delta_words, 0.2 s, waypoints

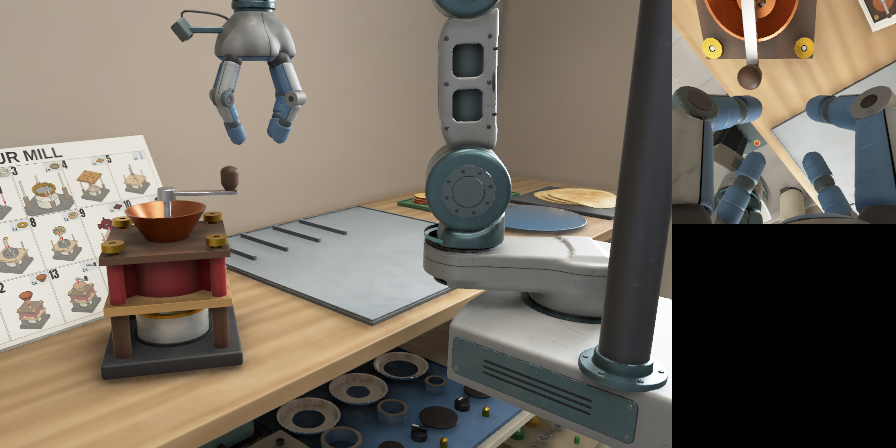R -113 93 876, -1 100 0, 53 0 85, 60, tips 0 -39 157, 39 0 157, 0 39 157, -39 0 157. Base. Camera 397, 0 26 97, 100 0 0

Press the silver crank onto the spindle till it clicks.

R right 29 up 2 away 15 tipaway 0 close 1t500500500i500500500m500500500r500500500 B500500500
